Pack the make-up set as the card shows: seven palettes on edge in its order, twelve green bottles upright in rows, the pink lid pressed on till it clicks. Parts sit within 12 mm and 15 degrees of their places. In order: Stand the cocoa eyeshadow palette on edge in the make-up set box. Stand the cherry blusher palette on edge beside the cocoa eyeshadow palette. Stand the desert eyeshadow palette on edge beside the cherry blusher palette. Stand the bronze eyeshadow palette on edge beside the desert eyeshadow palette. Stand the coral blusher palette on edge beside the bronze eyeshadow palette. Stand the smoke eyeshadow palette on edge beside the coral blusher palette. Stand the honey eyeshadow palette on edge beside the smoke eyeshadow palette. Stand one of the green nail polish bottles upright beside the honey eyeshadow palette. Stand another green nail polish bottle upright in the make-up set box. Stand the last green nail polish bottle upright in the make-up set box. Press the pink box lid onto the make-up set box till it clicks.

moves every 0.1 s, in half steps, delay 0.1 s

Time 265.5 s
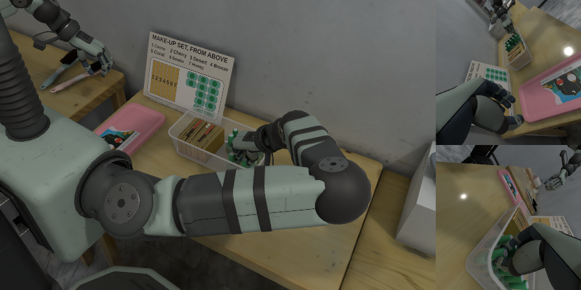C545 R515682414504598519416493554004t513526604i513549606m505538555r492535549e540606331 L414657475500600500401500512023t512478604i518443605m504443606r489443602e331612451

Rt500499500i500501500
hold
Rt500499500i500501500
Rt500499500i500501500
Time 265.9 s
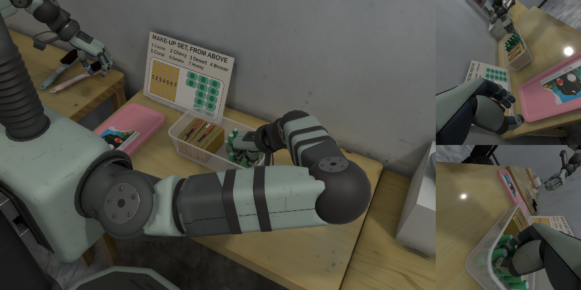C545 R515682414504598519416493554007t513525605i513551606m505538555r492535549e540606331 L414657475500600500401500512023t512478604i518443605m504443606r489443602e331612451

Rt500495500i499505500
Ri500507500m500499503r500499503
Rt500497500i500505500m500500503r500499504
Rm500501504r500499505
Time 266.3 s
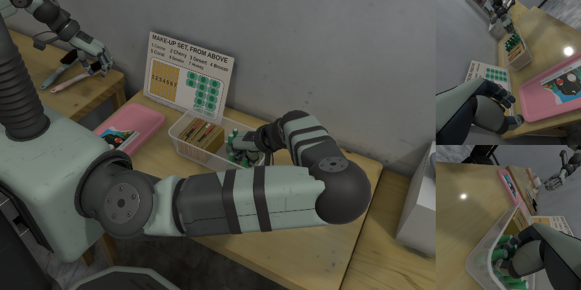C545 R515682414504598519416493554012t513521605i513555606m505538555r492535550e540606331 L414657475500600500401500512023t512478604i518443605m504443606r489443602e331612451

Rt500501500m500499505
Rm500499503r500500502
R499486498m500499503r500500501 L504502501500504500500
R499462498r500500501 L510506509499510498500
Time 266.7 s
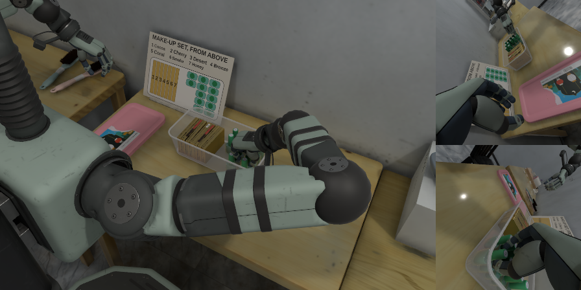C545 R515682414504598519416493554013t513521605i513557606m505537561r492534554e540606331 L414657475500600500401500512023t512478604i518443605m504443606r489443602e331612451

R500446500 L516510515499512496500
R500440500 L516512515499514496500
R513442504498504499500 L517512513499514496500
R538450512496508501500 L519512514499514496500
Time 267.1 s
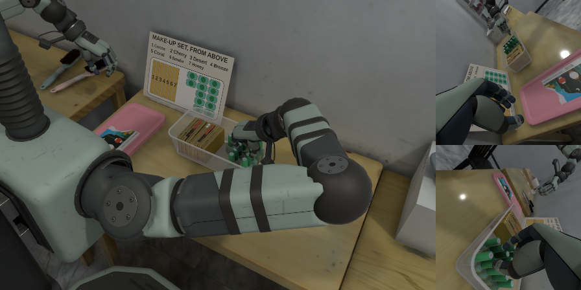C545 R515672415504598519416493553013t513521605i513557606m505537562r492534555e539603329 L417659478502600499402502521023t512478604i518443605m504443606r489443602e334610454

R564464523493514504500 L518512516501516496500
R586482532492520506500 L518512516501516496500
R598494536490522505500e503498553 L518512516499514498500
R600498536491522503500 L518510516499514498500
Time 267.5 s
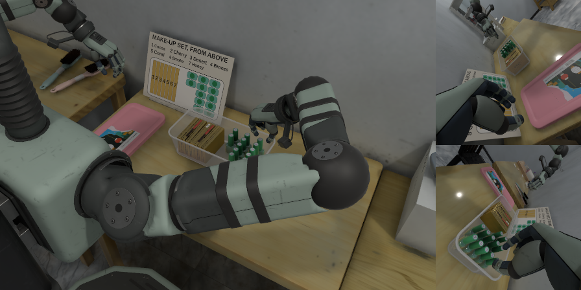C545 R528664419504599514422494562013t513521605i513557606m505537562r492534555e538598333 L421662482505600498405505532023t512478604i518443605m504443606r489443602e339608457

R598498536491522503500 L517510513499514496500
R598496536491522503500 L515512513499514496500
R600496536491522503500 L516512515499514496500
R602498537491522503500 L518512516499514496500
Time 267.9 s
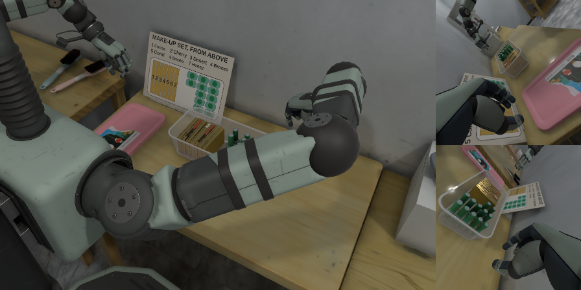C545 R550664427502600506433497574013t513521605i513557606m505537562r492534555e537598347 L425665485507600496410508542023t512478604i518443605m504443606r489443602e346606461

R577498529493518502500 L514508510499512498500
R536496513 L505502504
hold
hold
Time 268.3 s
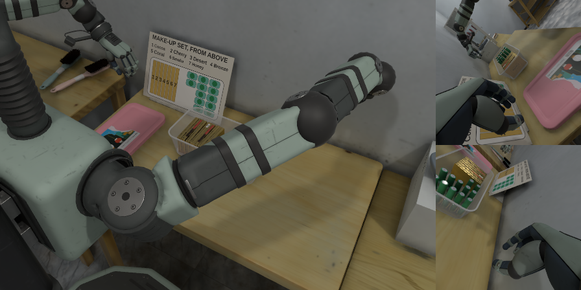C545 R566664434499600500442500582013t513521605i513557606m505537562r492534555e534602363 L428667488509599494413510549023t512478604i518443605m504443606r489443602e351605463

hold
hold
R500502500
R500502500 L502500501
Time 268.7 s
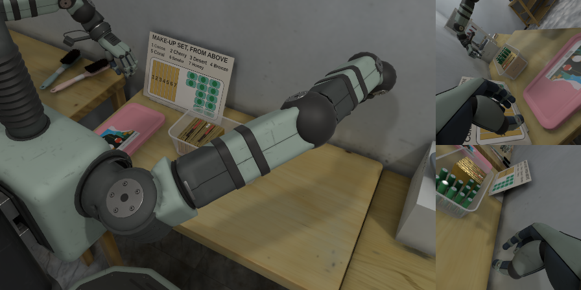C545 R566664433500600500442500582013t513521605i513557606m505537562r492534555e534602363 L428667488509599495413510549023t512478604i518443605m504443606r489443602e351605463

hold
hold
hold
B497500500
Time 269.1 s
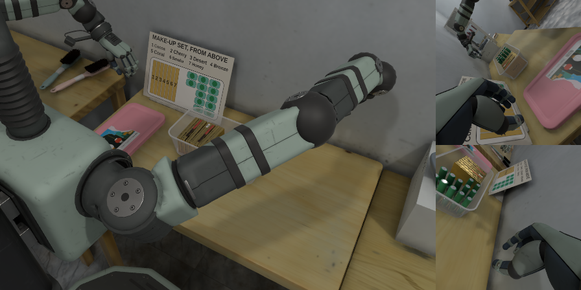C545 R566664434500600500442500582013t513521605i513557606m505537562r492534555e534603363 L428667488509599495413510549023t512478604i518443605m504443606r489443602e352605463

B485502499
B470504497
L492494491 B456505495
B449506495
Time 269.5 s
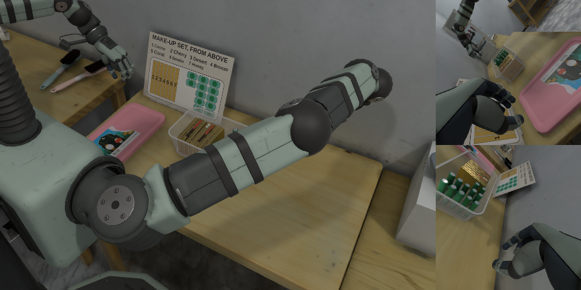C545 R561665427500600500443500582013t513521605i513557606m505537562r492534555e530602358 L424667482508599494414510549023t512478604i518443605m504443606r489443602e347605459

B449506496
B457505496
B470503497
R505508506 L507504506 B487502499
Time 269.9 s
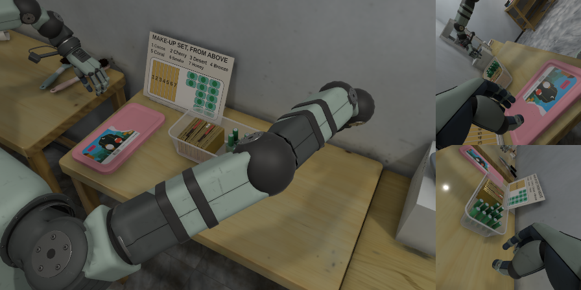C545 R547663408501600501444500583013t513521605i513557606m505537562r492534555e516603341 L410666465509599495414510550023t512478604i518443605m504443606r489443602e335605444

hold
hold
hold
hold
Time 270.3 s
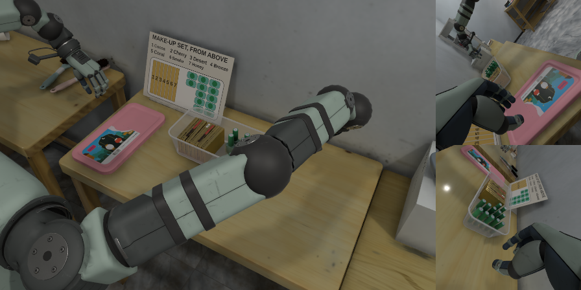C545 R547665409500600500444500583013t513521605i513557606m505537562r492534555e514603339 L411667466508599494414510550023t512478604i518443605m504443606r489443602e334605442

hold
hold
hold
R500500500 L500500500
